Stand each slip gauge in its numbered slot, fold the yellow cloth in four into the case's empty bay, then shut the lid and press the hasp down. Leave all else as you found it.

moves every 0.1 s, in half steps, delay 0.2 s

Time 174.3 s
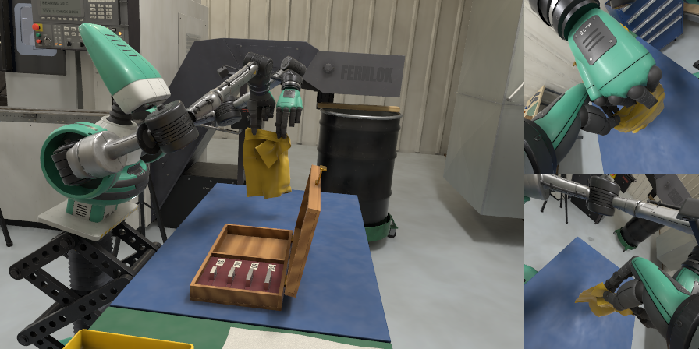C516 R496557574500600499513501599000t516534624i524546624m507547625r490543556l478541551e449544487 L515558572500600500513500599000t517464624i523449625m507452626r490457556l478458551e467553638

B500522500
B500511500
hold
hold
hold
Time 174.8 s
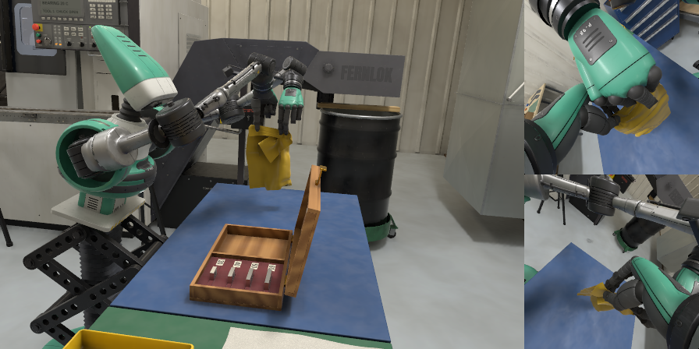C516 R498557587500600499513501599000t516534624i524546624m507547625r490543556l478541551e451544503 L517558585500600500513500599000t517464624i523449625m507452626r490457556l478458551e469553654

hold
hold
hold
hold
hold
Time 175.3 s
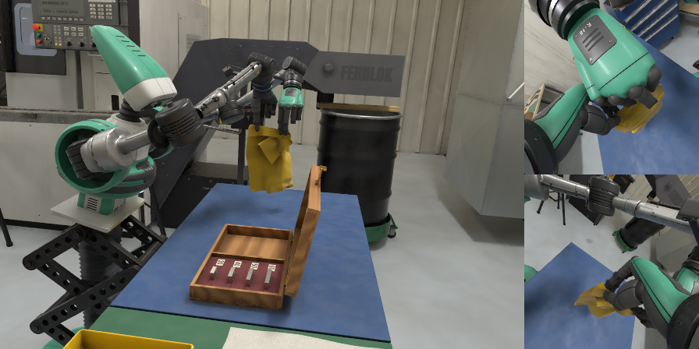C516 R498557586500600500513500599000t516534624i524546624m507547625r490543556l478541551e451544503 L517558584500600500513500599000t517464624i523449625m507452626r490457556l478458551e469553654

hold
hold
hold
hold
hold
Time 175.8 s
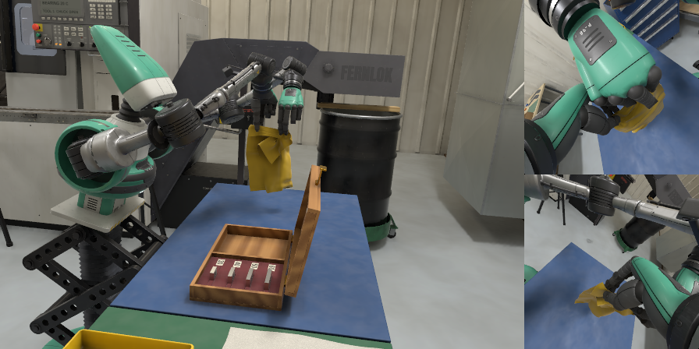C516 R498557586500600500513500599000t516534624i524546624m507547625r490543556l478541551e451544503 L517558584500600500513500599000t517464624i523449625m507452626r490457556l478458551e469553654

R504502522 L503502520
R508506546 L507508544
R510512562 L510512562
R509512567 L509512567
R509512561 L508512559
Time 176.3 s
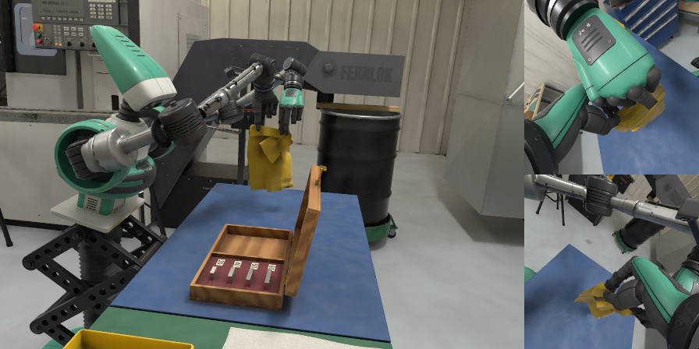C516 R499558594500600500513500599000t516534624i524546624m507547625r490543556l478541551e453544510 L518559592500600500513500599000t517464624i523449625m507452626r490457556l478458551e468555658

R508514550e506500545 L507514549
R506518540e503502533 L506516540
R505518537e501502527 L506518534
R503522531 L505520530e492506520
R503528525 L503526525
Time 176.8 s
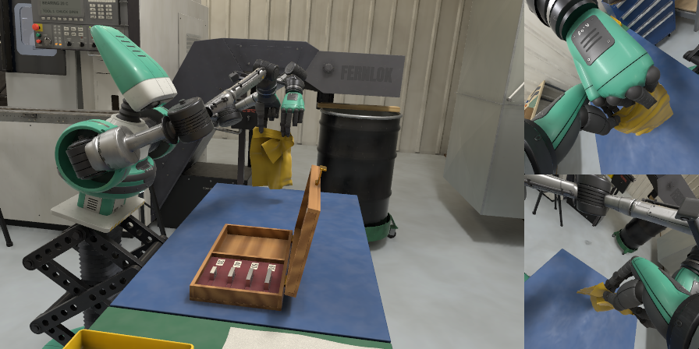C516 R502562607500600500513500599000t516534624i524546624m507547625r490543556l478541551e455544521 L520564605500600500513500599000t517464624i523449625m507452626r490457556l478458551e466558665

R500530506 L499528509
R498534490 L498534494
R496532478 L498532482
R494532472 L497530474
R493534464 L495532468
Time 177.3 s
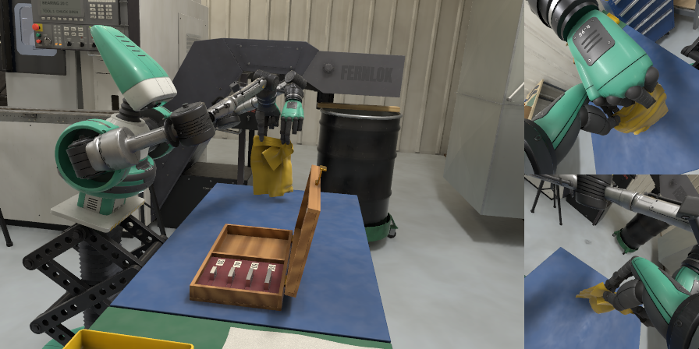C516 R502571608500600500513500599000t516534624i524546624m507547625r490543556l478541551e456548519 L521572606500600500513500599000t517464624i523449625m507452626r490457556l478458551e465562669

R491538458501500502500 L493536462
R493540456 L493540458
R494542453e493518445 L493542456e504512494
R493544451 L492542454e505510492
R491546450500500500500 L492542454
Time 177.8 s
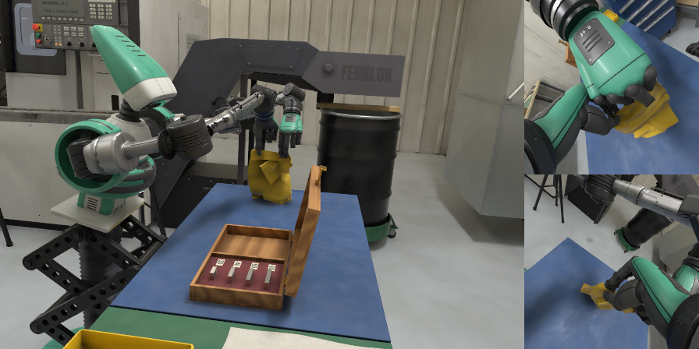C516 R500582597500600500513500599000t516534624i524546624m507547625r490543556l478541551e456554505 L519582596500600500513500599000t517464624i523449625m507452626r490457556l478458551e466566668

R491548450 L493544451
R492552448 L492550450
R493550445 L492550448
R491550446 L492550448499502498500
R491550446 L491548446e511514477
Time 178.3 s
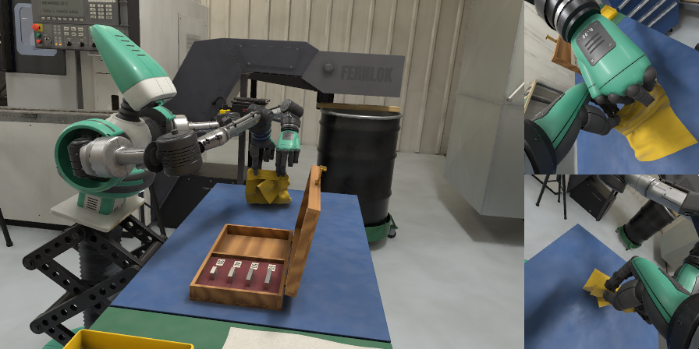C516 R498596583500600500513500599000t516534624i524546624m507547625r490543556l478541551e452562490 L517595583499600500513500599000t517464624i523449625m507452626r490457556l478458551e469571664

R492550448e475522456 L492548448e511512477
R491546452e475518460 L493546451
R493540456e477518466 L494542455
R494536460 L494536460
R493536462 L493536462
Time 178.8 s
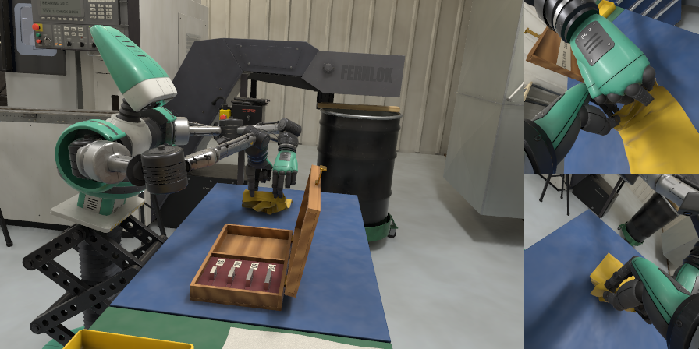C516 R496609569500600500513500599000t516534624i524546624m507547625r490543556l478541551e445568479 L516608569500600500513500599000t517464624i523449625m507452626r490457556l478458551e472575657

R493532464 L495532463
R494530466 L496530465
R495524470 L495524470
R497520474 L496518476
R496516476 L496514478
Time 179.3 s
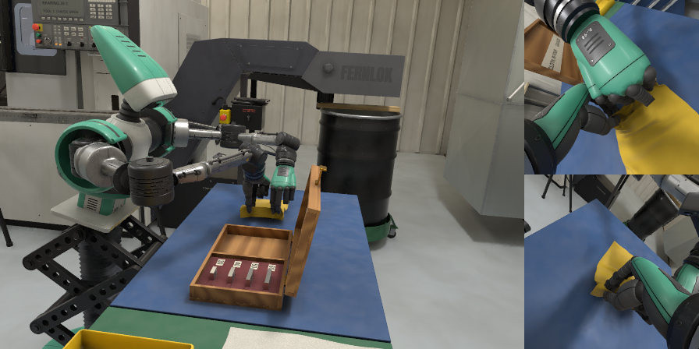C516 R495618559500600500513500599000t516534624i524546624m507547625r490543556l478541551e440573472 L514617559500600500513500599000t517464624i523449625m507452626r490457556l478458551e473579650

R495512481 L497512480
R498506488 L498508488
R499502496
L500500500
hold
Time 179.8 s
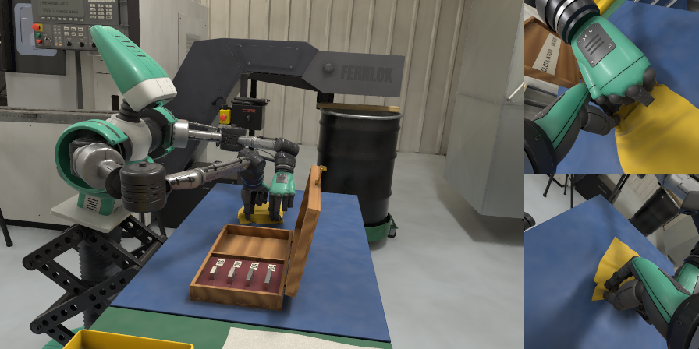C516 R494620555500600500513500599000t516534624i524546624m507547625r490543556l478541551e437575470 L514620555500600500513500599000t517464624i523449625m507452626r490457556l478458551e474580647

hold
R499502496i497494497 L499504498i499507497
R500506494t500509497i499502500m499501498r500499502l500500501 L498508494t499493497i500500499m499500498r500501502l500501501
R500506494t499495500i501516503m500516501r500499503l500499503 L499508492t498507500i501486501m500483500r500501503l501502505
R499504492t499484501i501525502m500528502r500498508l500499505 L500506494t498517501i501479501m500476501r500502508l501503506
R497502492t499481501i501523500m499523500r500499505l501499504 L499502492t498520501i500481500m500480500r500501505l501502507
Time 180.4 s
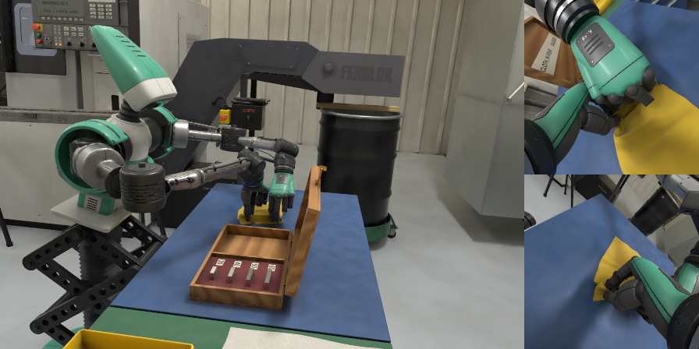C516 R494621554500600500513500599000t516535624i523548625m507549625r490542557l478541552e437575469 L514620554500600500513500599000t517464624i524447625m506451625r490458557l478459551e474581646

R498500494t500487500i499515499m499516499 L497500492t499519500i500484499m500485499
R500500494i499509499r500500502l500500502 L498502494t499514499m500492499r500500502
R500498494i499504500m500503500l500500502 L500500494i500496500m500495500
R500498494r500500502 L500500494r500500502
R498500494r500500502 L500500494i500501500r500500502
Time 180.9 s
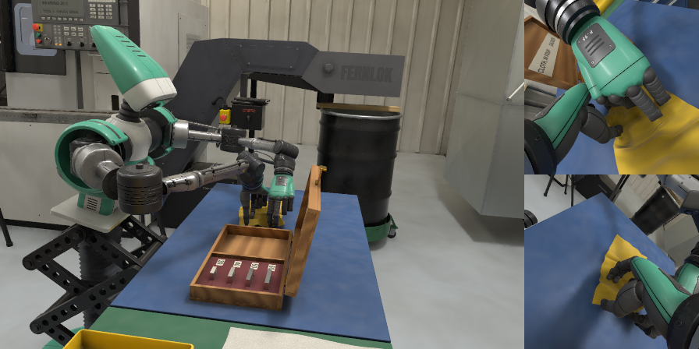C516 R494622552500600500514500599044t515518624i524575626m506577625r490541564l478540557e436575468 L513621552500600500513500599048t515486623i524423625m507424625r490459563l478461559e474581645

R498500494l501500501e494494496 L498500494t500500501i500501500
R500500494e494492496 L497500492t500498501r500501501
R499498492l500499501 L497500492t500496501
R499500492l500499501 L499500492t500495501
R500500494 L500500494t501494500
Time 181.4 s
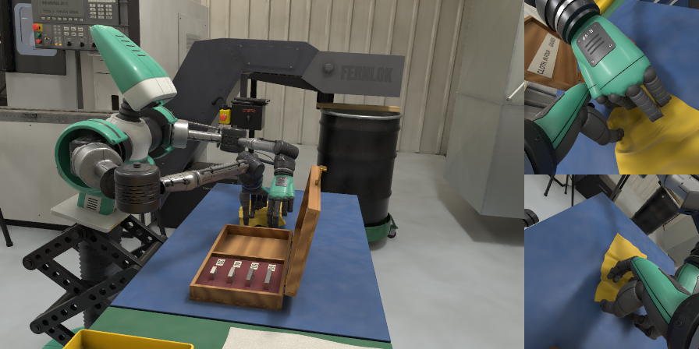C516 R494622551500600500514500599045t515517624i523576626m506577625r490540566l479540559e434574467 L513621550500600500513500599050t514489624i524423625m506424625r490460566l479461559e474581643

R498496494 L500498494t501495500
R499478496 L499480496t501495500
R499456498 L500456500e503476501
R499442496500506500500 L498442513498494501500t500499500e501468515
R495442493500514500500 L499440526500488500500
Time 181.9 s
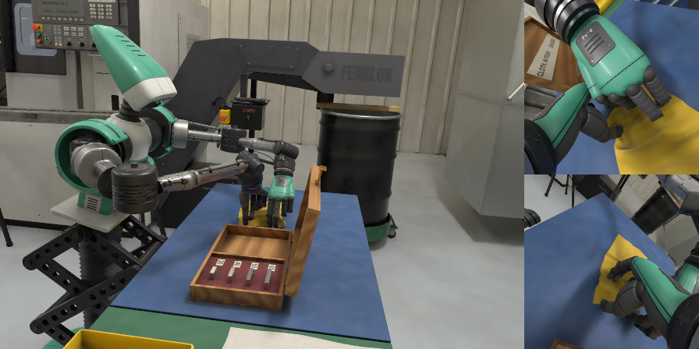C516 R494619549500600500514500599045t515517624i523576626m506577625r490540566l478539559e434573467 L513618549500600500513500599044t515482624i524424625m506424625r490460566l479461559e475578642

R495456491500524500500 L498454529500480500500t500501500
R494474489500532500500 L497478527500470500500
R494484489500534500500 L498488529500464500500
R495488491500536500500 L498488535500464500500
R495490491500536500500e476482485 L495488540500464500500
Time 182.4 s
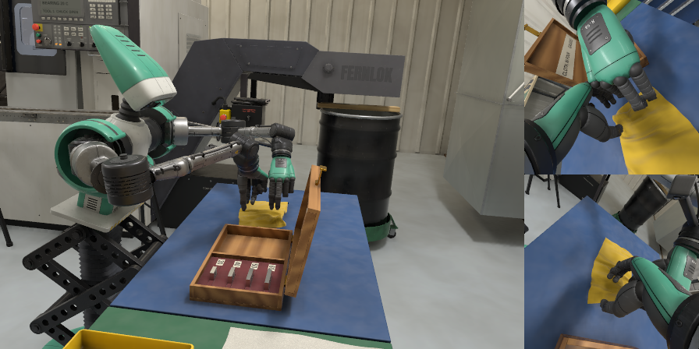C516 R493607547500600500533500594045t515517624i523576626m506577625r490540566l478539559e429569463 L513607555500600500494500600044t515482624i524424625m506424625r490460566l479461559e473573653

R495492491500536500500 L493488545500464500500e480480552
R497492491500536500500 L489490546500464500500e477478553
R497494492500536500500 L489490546500466500500
R498496494500536500500 L487494541501466502500
R498498494500536500500 L486496537501464502500
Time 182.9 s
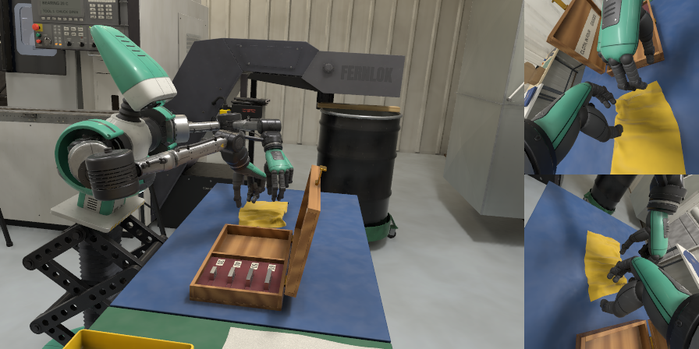C516 R491605544500600501563500578045t515517624i523576626m506577625r490540566l478539559e423565460 L511604567501600500461500592044t515482624i524424625m506424625r490460566l479461559e467568667

R498498494498536501500 L484498533501464502500
R496496495497536499500 L486496533500464500500
R496496495499536498500 L484496533500464500500
R498498494500536500500 L481498535500464500500
R498498494500536500500 L479498535501464502500e481486524
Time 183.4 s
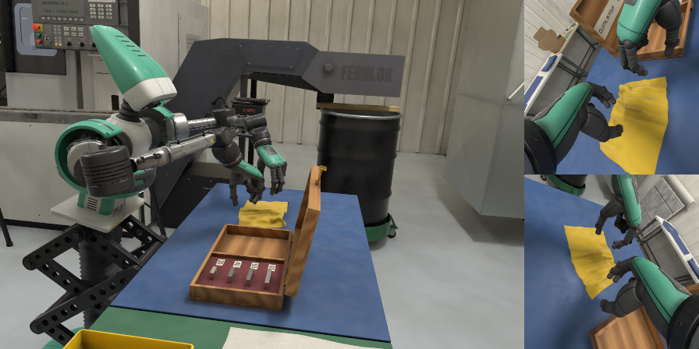C516 R491604543501600500585500552045t515517624i523576626m506577625r490540566l478539559e422563460 L507604577500600500432500573044t515482624i524424625m506424625r490460566l479461559e462566675

R498498494500536500500e510488509 L479500537501464502500
R498498494500536500500 L478500540501466502500
R498498494500536500500 L478498540501466502500
R496500495498536501500 L478498540502464499500
R498500494498534501500 L479500537502464499500
